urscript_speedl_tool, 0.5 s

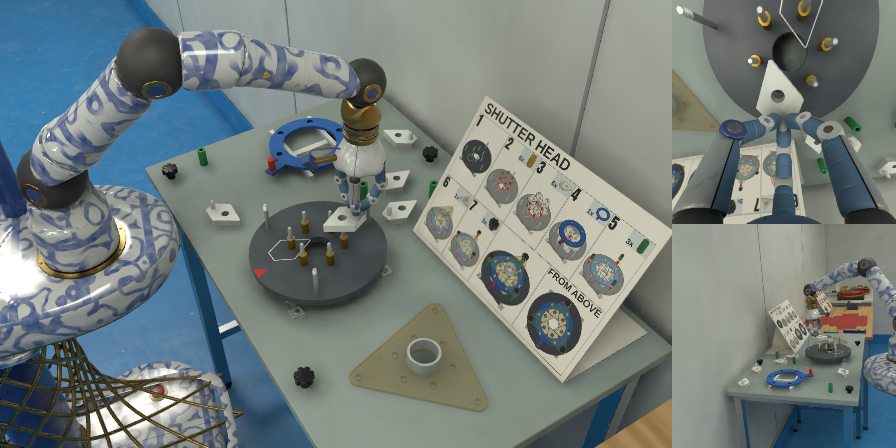R 2 862 957, -6 100 -3, 21 4 98, 5, tips 0 -11 146, 8 5 146, -9 5 146. Base. Camera 994, -3 69 73, 100 4 0

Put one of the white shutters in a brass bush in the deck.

speedl(in_tool([-0.006, 0.003, 0.058, 0.00, 0.00, 0.03]), a=5)
rq_move(255)
set_thumb([0.000, 0.000, 0.000])
set_index([0.000, 0.000, 0.000])
set_middle([0.000, 0.000, 0.000])
set_base([0.000, 0.000, 0.000])
